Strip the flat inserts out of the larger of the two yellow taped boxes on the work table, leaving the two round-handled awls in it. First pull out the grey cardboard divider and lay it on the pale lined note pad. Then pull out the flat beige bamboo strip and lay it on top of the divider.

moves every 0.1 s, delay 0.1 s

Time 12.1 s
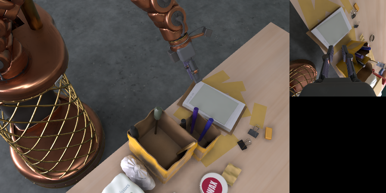C558 R544681383542584465522454414030e469592400

R494475470512520498500
R494478468511520498508
R494481465510520498500
R494485465510520498500
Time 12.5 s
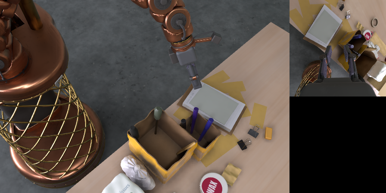C558 R541671370536588470494470405041e465588389

R494487463509520499500
R493490462509520499500e499506482
R493493462509521499500
R493496462508521499500
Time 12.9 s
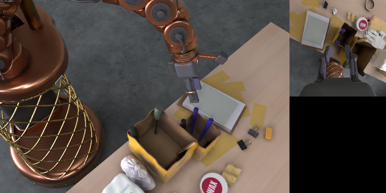C558 R538666354529592475466486407042e464590379

R494500461507521500500
R494503461507521500500
R494509463507521501500
R495512466506519500500
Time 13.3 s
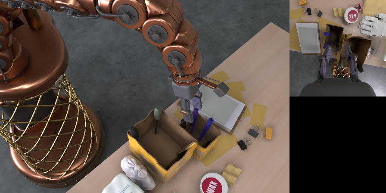C558 R535667338523595480440497420042e468596374

R496512474503513500500
R498509483500507500500
R499506492
hold
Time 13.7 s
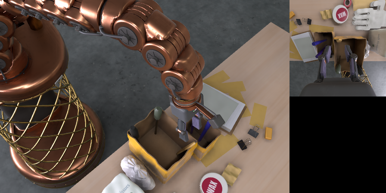C558 R534671328519596481427501431042e472602371

hold
hold
R501507498500500500497
R502515497500500500495e506513500
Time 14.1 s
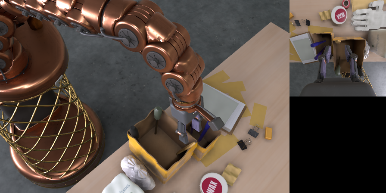C558 R534671328519596480427501431042e472602371

R503520496
R503519497
R502518497
R502514497
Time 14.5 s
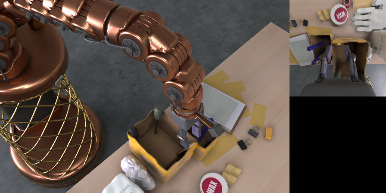C558 R535680327519596481427500432037e474608371

R501507498
hold
hold
R500500500500500500463
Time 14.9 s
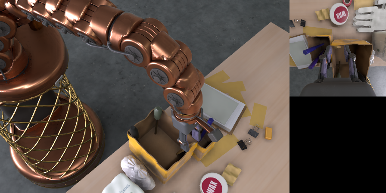C558 R535682326519596480427500431037e474609370

hold
hold
hold
hold
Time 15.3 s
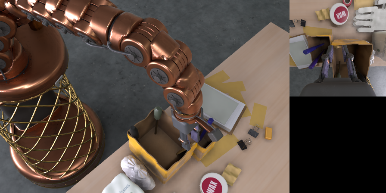C558 R535682326519596480427500431021e474609370

hold
hold
hold
R500499500
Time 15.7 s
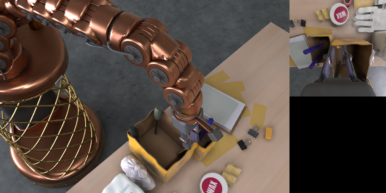C558 R535682326519596480427500431020e474609370

R500491500
R499480500
R499467500
R499457500
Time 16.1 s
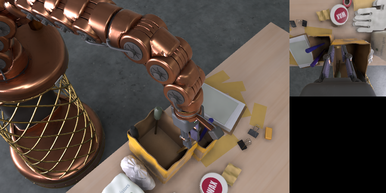C558 R535676326519596480427501431020e473605371

R498451501
R498449501
R499451500
R499457500e505485498
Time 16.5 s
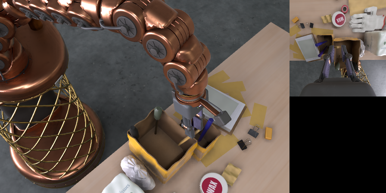C558 R534655326520596480427501432020e474596372

R500468501e502483494
R499479501e498485493
R499491500e499493495
R499498500e500498497
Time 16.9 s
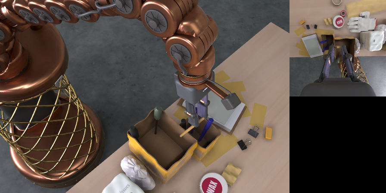C558 R534643327519596480427500432020e473591370

hold
hold
hold
hold
R499500499
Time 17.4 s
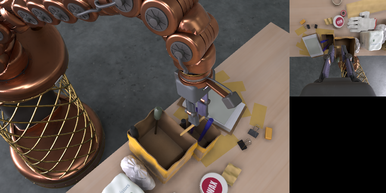C558 R534643327519596480427500432020e473591370

hold
hold
hold
R501493502499495500500
R502486506498489500500
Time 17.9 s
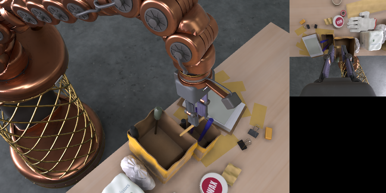C558 R534643326519596480428500431020e473590370

R503479512497483499500
R506474517495477499500
R508470524493473499500
R509474530492471499500
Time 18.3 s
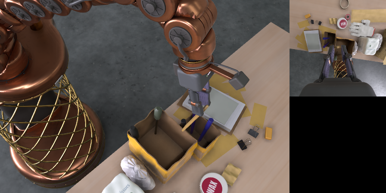C558 R536633332525595480450495414020e468581373

R511482536490470499500
R511490538489470500500
R512501540488470501500
R511510538488471501500
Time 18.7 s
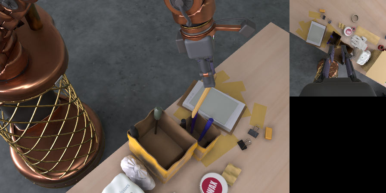C558 R541627348534592479491481402020e463574382

R510517536487471501500
R510523534486472502500
R510526532484472502500
R508529529483473502500
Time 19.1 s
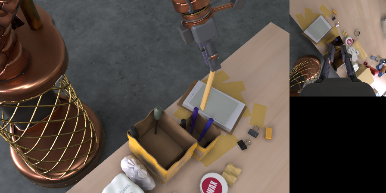C558 R546635363541588476532461413020e461573391

R508532526483473503500
R508533524482474504500
R507535522481475504500
R506536521480476505500
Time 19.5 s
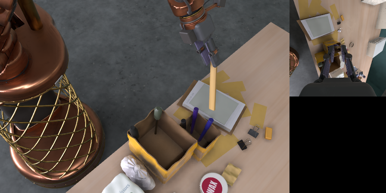C558 R549649373547583470562444445020e463578401

R505538519479476506500
R506537518479477506500
R504538516478478506500
R504538514478479507500
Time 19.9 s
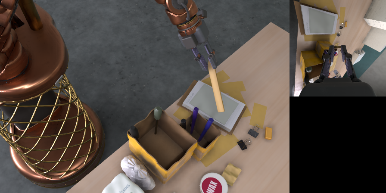C558 R551665381552576462579440488020e467588414

R504539512477480507500
R503539511476481508500
R503540510475482509500
R503540509475484510500
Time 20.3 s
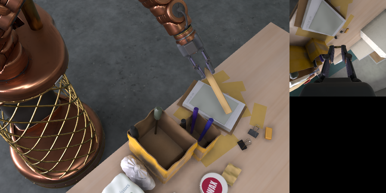C558 R553681386556568452583454532020e471605427

R502540507475485510500
R501539505475486511500
R500537503477488511500e507543510
R501531503481490509500e507537505
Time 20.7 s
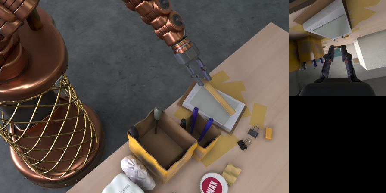C558 R554699389557557441578485561020e474625434

R500526502488494506500e506527502
R500519499e503518498
R499510500
hold
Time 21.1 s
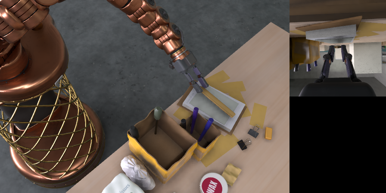C558 R554708389557552437574500568020e475633434

hold
R500500499
hold
R500504500
R500507500499500500517
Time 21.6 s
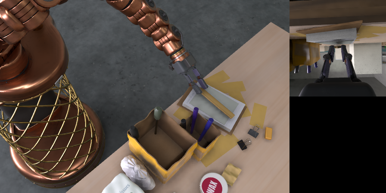C558 R554709390558553437574500568020e475634434

hold
hold
hold
hold
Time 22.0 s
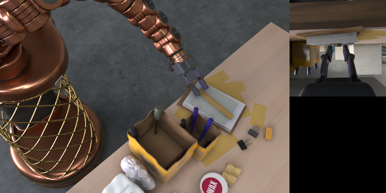C558 R554711390558552437574500568038e476635434

hold
R499499500
R499491500
R497481502500500500518
R492470505
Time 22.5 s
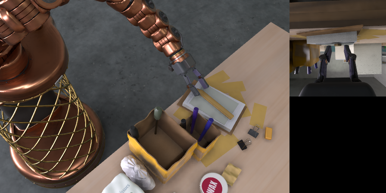C558 R554708390558552437574500568038e474632435

R487464508500500500540
R483458512
R480457514500501500540
R479460514500501501538
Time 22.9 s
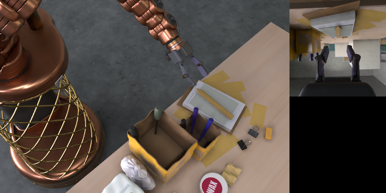C558 R548692394559552438573500568062e466618444

R480467515500501501500
R484476511
R490484508
R496492504
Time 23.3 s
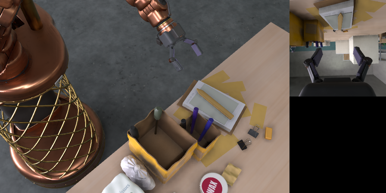C558 R540680399558552437573500568096e458608449

hold
hold
hold
hold
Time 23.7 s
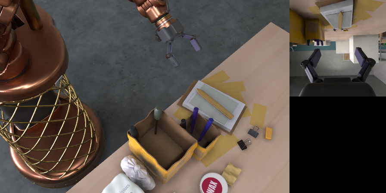C558 R540678400558552437574500568096e458607449

hold
hold
hold
hold
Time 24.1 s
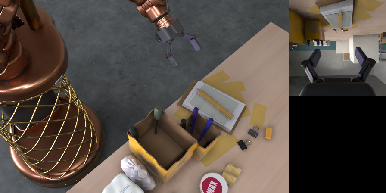C558 R540678400558552437574500568096e458607449

hold
hold
hold
hold
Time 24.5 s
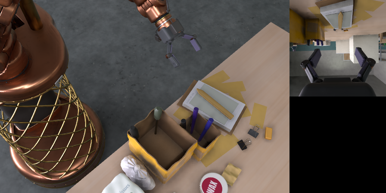C558 R540678400558552437574500568096e458607449

done
